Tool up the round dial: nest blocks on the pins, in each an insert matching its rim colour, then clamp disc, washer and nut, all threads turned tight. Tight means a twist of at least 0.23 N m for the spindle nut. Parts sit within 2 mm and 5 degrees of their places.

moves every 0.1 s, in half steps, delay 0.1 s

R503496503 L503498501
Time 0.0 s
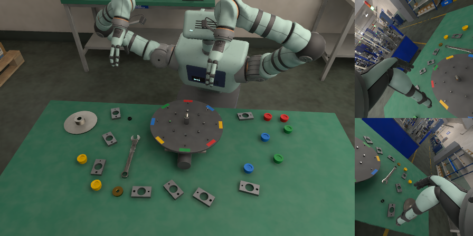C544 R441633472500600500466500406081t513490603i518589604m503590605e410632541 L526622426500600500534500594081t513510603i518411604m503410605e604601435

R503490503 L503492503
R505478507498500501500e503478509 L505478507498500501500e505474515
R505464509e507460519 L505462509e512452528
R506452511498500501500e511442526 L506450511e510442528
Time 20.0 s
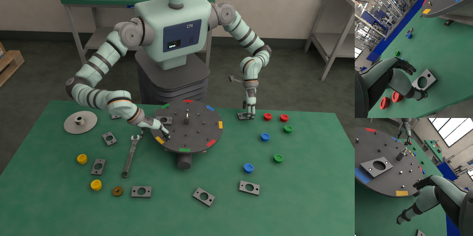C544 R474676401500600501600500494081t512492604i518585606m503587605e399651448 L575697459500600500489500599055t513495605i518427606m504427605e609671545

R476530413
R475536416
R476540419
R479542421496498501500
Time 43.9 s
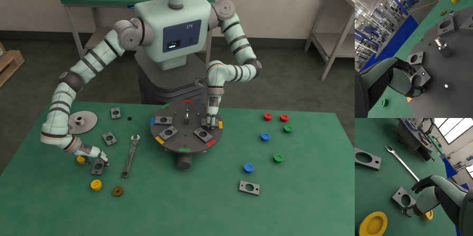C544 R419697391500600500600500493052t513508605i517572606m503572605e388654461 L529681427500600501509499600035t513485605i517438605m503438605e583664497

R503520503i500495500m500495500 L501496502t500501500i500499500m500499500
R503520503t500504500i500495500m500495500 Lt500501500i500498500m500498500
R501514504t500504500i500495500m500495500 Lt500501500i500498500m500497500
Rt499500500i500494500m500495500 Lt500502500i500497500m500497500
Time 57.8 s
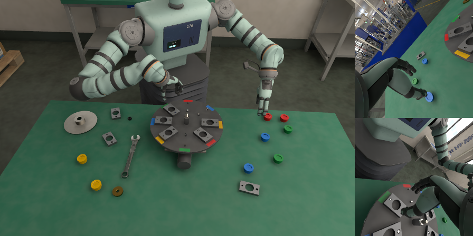C544 R490662448500600500577500564052t512507605i518571605m503572605e407644439 L574662428500600500509500600051t513493605i518429605m503429605e606652509

B505510466
B507513453
B509516443
B510519435
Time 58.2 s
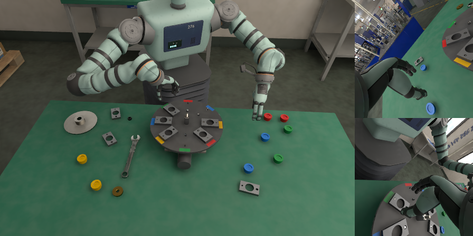C544 R485662449500600500583500556052t512507605i518571605m503572605e402644447 L567662420500600500519500598051t513493605i518429605m503429605e607652498

B511520430
B512520428
B512519429
B510518434
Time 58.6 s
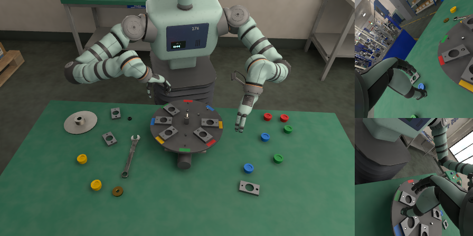C544 R476662451500600500593500537052t512507605i518571605m503572605e393644467 L550662406500600500539500592051t513493605i518429605m503429605e605652473

B509517442
B508514451
B506510463
B503506477
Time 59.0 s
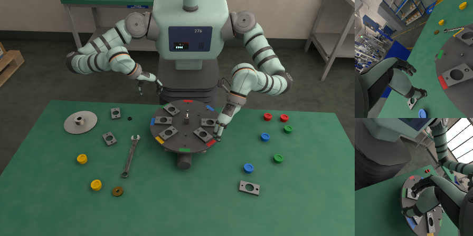C544 R468662454500600500598500520052t512507605i518571605m503572605e390644485 L532662396500600500556500583051t513493605i518429605m503429605e599652453

B501503490
hold
hold
hold
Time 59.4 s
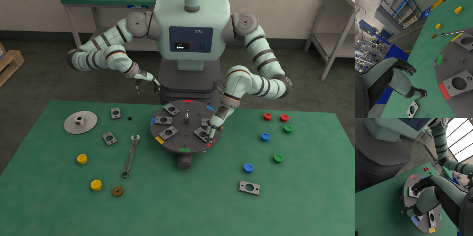C544 R465662455500600500599500515052t512507605i518571605m503572605e389644490 L528662395500600500559500581051t513493605i518429605m503429605e597652448

hold
R481512507t500498500i500502500m500502500 L517512488500498500500t500502500i500498500m500498500
R458528513500498500500 L533528474500494500500
R441542518500496500500 L548542462500488500500m500498500
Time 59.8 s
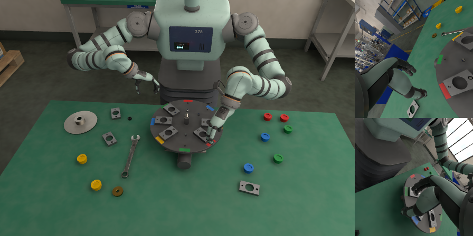C544 R464663456500600500599500515052t512507605i518571605m503572605e388645492 L529663393500600500559500581051t513493605i518429605m503429605e597653449

R427552521501496502500 L560554454500484500500
R421558521501494502500e483518578 L563558451500480500500
R419558522501494502500e490520575 L565558448498480501500
R419558522501494502500 L564558446497480499500
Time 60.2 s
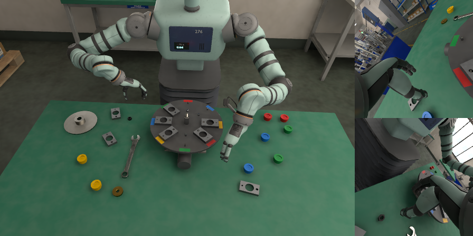C544 R446677460501600500598499519055t512506605i518573605m503573605e383649513 L543676382500600501547499588055t513494605i518427605m503427605e601658453

R421556521499494503500 L563558449497480499500
R424556520499494503500 L559558452498480501500
R433554519501494502500 L554554456500482500500
R454546514 L538544470499488498500
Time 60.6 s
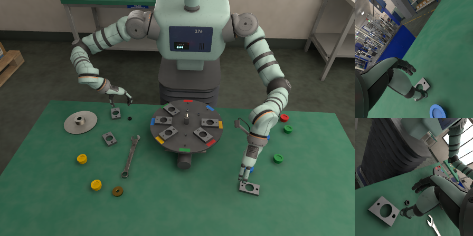C544 R431688464500600500597500523055t512506605i518573605m503573605e383650523 L555688371499600500535500594055t513494605i518427605m503427605e600660454

R475532507 L520532485
R491518503 L509518495
R499506503 L503506501
hold
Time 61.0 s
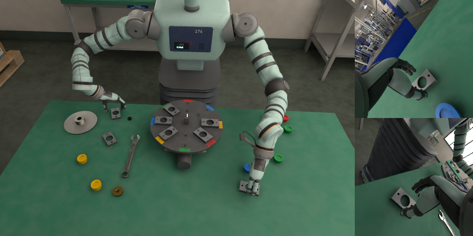C544 R423696466500600500597500524055t512506605i518573605m503573605e384653527 L560696366500600500530500595055t513494605i518427605m503427605e599661454

R503498501
Re503510497
hold
hold
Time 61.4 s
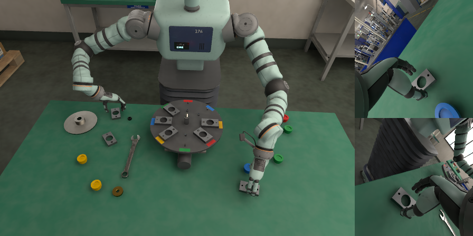C544 R424697466500600500597500524055t512506605i518573605m503573605e384654527 L560697366500600500530500595055t513494605i518427605m503427605e599661454

R503508503t500502500i500497500m500497500
R503520503t500504500i500495500m500495500
R503522503i500495500m500495500
R503518501t500504500i500495500m500495500
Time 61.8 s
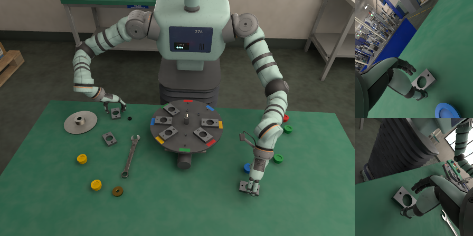C544 R424700466500600500597500524050t512508605i518569605m503570605e386657528 L560697366500600500530500595055t513494605i518427605m503427605e599661454

R501508502t500504500i500495500m500495500
Rt500504500i500495500m500495500
Rt500504500i500495500m500495500
Rt500504500i500495500m500495500
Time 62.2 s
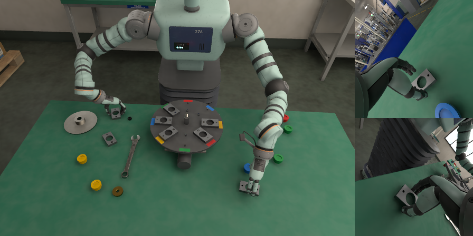C544 R424702466500600500597500524041t513512605i517564605m503565605e386658528 L560697366500600500530500595055t513494605i518427605m503427605e599661454

Rt500499500i501500500m500495500
Rt500504499i500497499m500499499
Rt501513498i500493499m500498499
Rt502521496i499488497m500496498
Rt502521495i499487497m500494498
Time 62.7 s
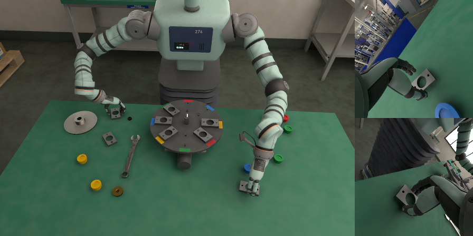C544 R424702466500600500597500524036t513513604i518562605m503562605e386657528 L560697366500600500530500595055t513494605i518427605m503427605e599661454

Rt501521495i499486496m500492498
R503494501
R506478500500502500500
R513462495500506500500i500486497
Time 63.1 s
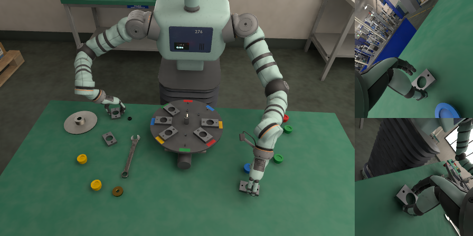C544 R424701466500600500597500524035t512514604i517561605m503562605e386657528 L560697366500600500530500595055t513494605i518427605m503427605e599661454

R537448485498516501500
R564442476498526501500e500496470
R581444470500530500500e505506458
R590450467499532498500e509510446
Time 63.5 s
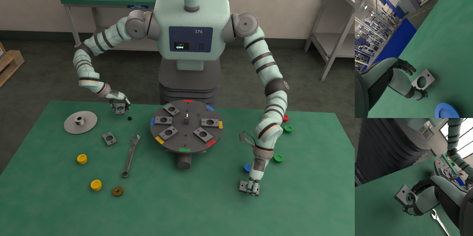C544 R436689460499600500600501507035t512514604i517561605m503562605e385655522 L560696366500600500530500595055t513494605i518427605m503427605e599661454

R594454467499532498500e511510439
R596454471499532498500e515508433
R595454474499532498500e521508427
R595456475499532498500e527508419
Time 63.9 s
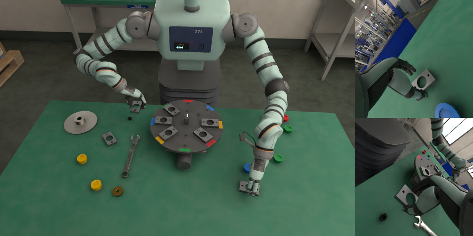C544 R457680453499600500599501483035t512514604i517561605m503562605e388656507 L560697366500600500530500595055t513494605i518427605m503427605e599661454

R600460478499532498500e535508412
R603468479499532498500e546508408
R606476482497532499500e559512408
R607486486497532499500e570514410
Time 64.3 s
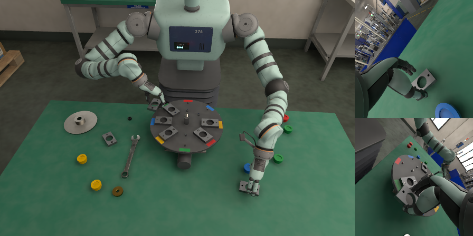C544 R476674449499600501593501462035t512514604i517561605m503562605e394656492 L560697366500600500530500595055t513494605i518427605m503427605e599661454

R608490488499532496500e582514412
R609494490499532496500e592512417
R608496494499532498500e600506423
R607496497498532501500e608500433
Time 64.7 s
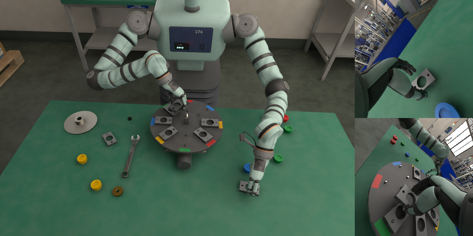C544 R499673446500600501581501441035t512514604i517561605m503562605e411659472 L560697366500600500530500595055t513494605i518427605m503427605e599661454

R604500500497532499500e610500445
R597504505499528498500e603500460
R569514504499518498500
R539518503
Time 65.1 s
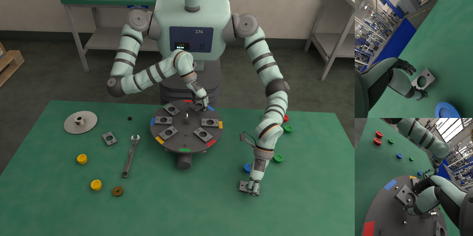C544 R522675445499600500565501424035t512514604i517561605m503562605e438658458 L560697366500600500530500595055t513494605i518427605m503427605e599661455

R514512504
hold
R499498503
hold
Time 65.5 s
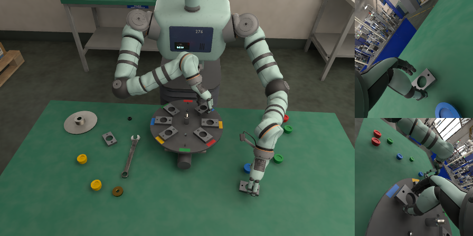C544 R524677445500600500565500424035t512514604i517561605m503562605e440660459 L560697366500600500530500595055t513494605i518427605m503427605e599661455

hold
hold
R499496503500502500500
hold
hold
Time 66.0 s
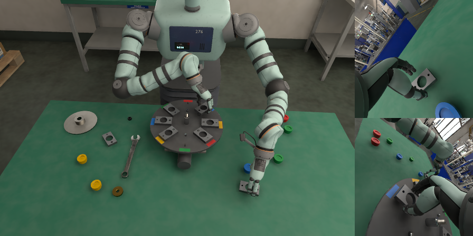C544 R524677445500600500564500423035t512514604i517561605m503562605e440660459 L560697366500600500530500595055t513494605i518427605m503427605e599661455

hold
R499500503
R498502501
R498504501
R498508501
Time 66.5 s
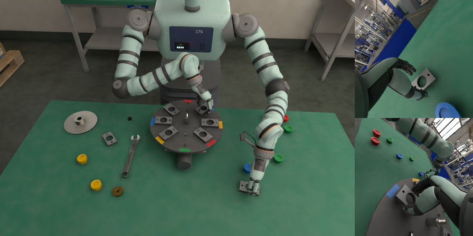C544 R524678445500600500564500423035t512514604i517561605m503562605e440660459 L560697366500600500530500595055t513494605i518427605m503427605e599661455

R499508503
R499508503
R499506503
R499506503
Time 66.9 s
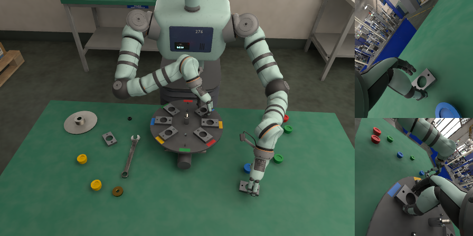C544 R524680445500600500564500423035t512514604i517561605m503562605e439662460 L560697366500600500530500595055t513494605i518427605m503427605e599661455

R499504503
hold
hold
R501498502t500512498i500492498m500496499 L498510501t500496500i500505500m500505500
R501496502t500501500i500499500m500499500 L497522499
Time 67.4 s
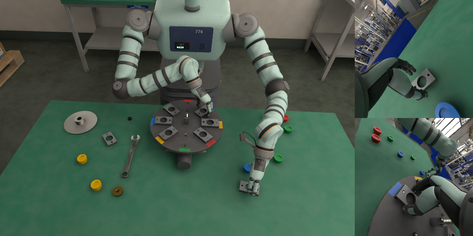C544 R524681445500600500564500423035t512514604i517561605m503562605e439662461 L560697366500600500530500595054t513494605i518427605m503427605e599661455

Rt500499500i500501500m500501500 L498522501t500496500i500505500m500505500
Rt500499500i500502500m500502500 L499516503t500496500i500505500m500505500
Rt500499500i500502500m500503500 L499506503498500501500t500496500i500505500m500505500
Rt500498500i500503500m500503500 Lt500496500i500505500m500505500
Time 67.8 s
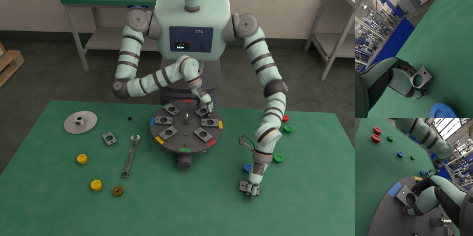C544 R524681445500600500564500423039t512512604i517563605m503563605e439662461 L560702366500600500530500595045t513490605i518433605m503433605e598662455

Rt501494500i500508500m500507500 Lt500496500i500505500m500505500
Rt501495500 Lt500496500i500505500m500505500
Rt501498500 Lt500497500i500502500m500501500
L499496503t500489498i500506499m500502499
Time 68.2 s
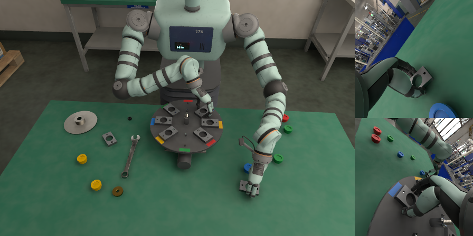C544 R524681445500600500564500423049t512507604i518569605m503569605e439662461 L560702366500600500530500595037t513488605i518438606m503438605e598663455

Lt501481496i500510497m500504498
Lt501478495i500512497m500506498
Lt502478495i499515497m500509498
Lt502479495i499515497
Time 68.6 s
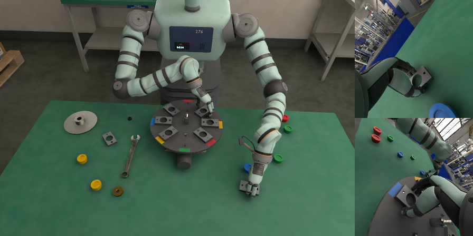C544 R524681445500600500564500423051t513507604i518571605m503571605e439662461 L560702366500600500530500595035t513485604i518438605m503437605e598663455

hold
Lm501508498
hold
R497496503 L496494501
hold
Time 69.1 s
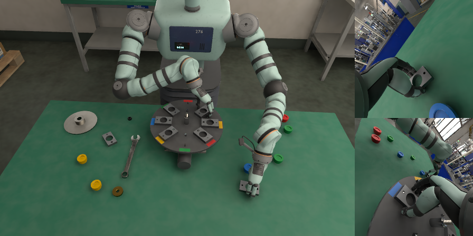C544 R524681445500600500564500423051t513507604i518571605m503571605e439662461 L560702366500600500530500595034t513486605i517439606m504438605e598663455

L497496503
hold
hold
R496480501500502500500t500498500i500502500m501503500 L498478505500502500500
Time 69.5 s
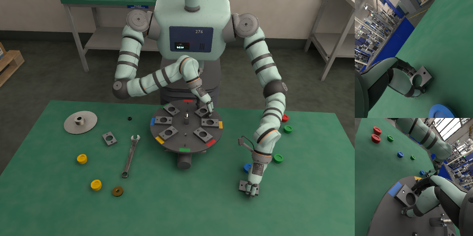C544 R524681445500600500564500423051t513507604i518571605m503571605e439662461 L560702366500600500530500595034t513486605i517439606m504438605e598663455

R491460499500506500500 L494460513500506500500
R474446492500518500500 L483446531500516500500
R456440483500530500500 L471438550500526500500
R442444480500536500500 L459440565500532500500
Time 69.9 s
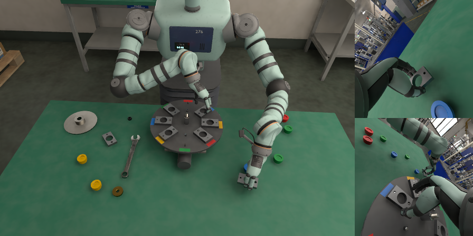C544 R520672443500600500556500417055t513506604i518573605m504573605e438657458 L557694370500600499539501592034t513486605i517439606m504438605e600662456

R435452478500536500500 L456446575502536499500
R428462476500536500500e452454496 L455448577502536499500
R424472478499536503500e448462503 L455450577502536499500
R424492478499536503500 L455454577503536501500
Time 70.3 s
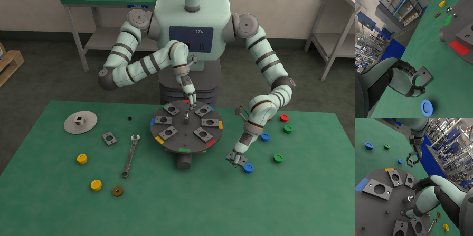C544 R506663438501600500532500405055t513506604i518573605m504573605e429646455 L548682386500600499561500579034t513486605i517439606m504438605e606661458

R423508478500536500500 L453454578501536502500
R421518481500536500500 L452460580500536500500
R422522483501536502500e449502530 L450466583502536499500
R423524485501536502500e454506533 L450474583503536501500
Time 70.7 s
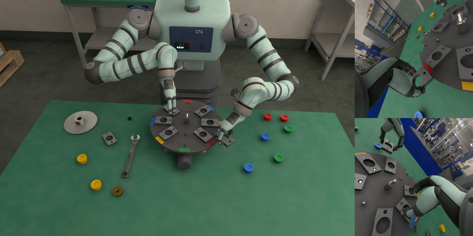C544 R488665433501600500504500400055t513506604i518573605m504573605e416641459 L538674403500600499580501560034t513486605i517439606m504438605e609658459

R425526486500536500500e455506535 L450478583503536501500
R426526488500536500500e457504536 L449480585502536499500
R424528488499536503500e461504535 L449482585502536499500
R425528490499536503500e464504536 L449486585503536501500
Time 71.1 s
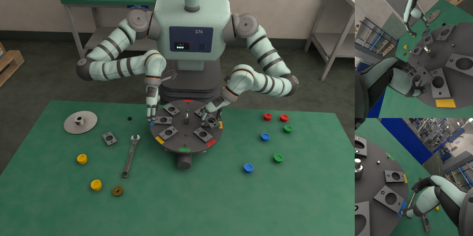C544 R471672429501600500477500403055t513506604i518573605m504573605e406642467 L527669421500600499593500536034t513486605i517439606m504438605e608657457

R425530492500536500500 L447492586503536501500
R426530494500536500500 L448500588500536500500e464514489
R425530496501536502500 L450508587500536500500e459522491
R425530496501536502500 L454516580503534501500e458524495
